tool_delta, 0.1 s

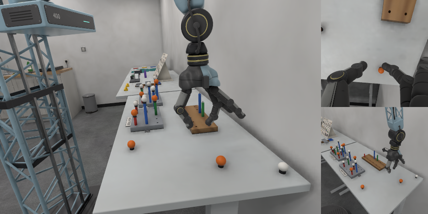R 105 239 543, 1 100 1, 99 -1 15, 40, tips 0 -32 176, 30 122 159, 0 31 178, -30 125 157. Camera 364, -3 32 95, 100 8 0

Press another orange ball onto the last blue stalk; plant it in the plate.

R456522519500500499501t500499500i500504496m500501500r500500500
